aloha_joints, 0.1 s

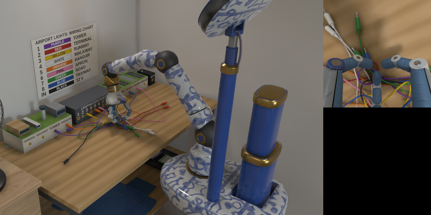R joints 7 37 8 79 0 81 -33, 524 9 50, -29 8 -95, 80 57 -20, 19, tips 0 -18 133, 15 9 133, -15 8 132. Torso joints 393. Base. Camera -513 1217 960, 49 -74 -46, -82 -57 4
[0.118, 0.648, 0.148, 1.386, -0.003, 1.411, -0.581, 0.13, 0.000, -0.018, 0.133, 0.015, 0.009, 0.133, -0.015, 0.008, 0.132, 0.393, 0.000, 0.000, 0.000]

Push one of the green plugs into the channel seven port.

[0.154, 0.703, 0.141, 1.312, -0.027, 1.450, -0.658, 0.13, 0.000, -0.018, 0.133, 0.016, 0.009, 0.133, -0.015, 0.008, 0.132, 0.393, 0.000, 0.000, 0.000]
